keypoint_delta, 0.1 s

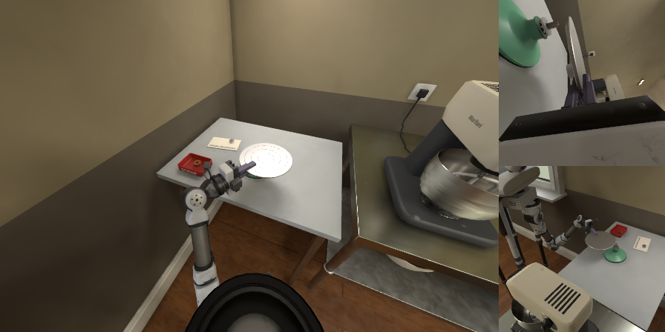R 10 408 436, 78 0 63, -1 -100 1, 6. Camera 1402, 0 68 73, 100 0 0

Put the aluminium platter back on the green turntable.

R498487544484492519484504518
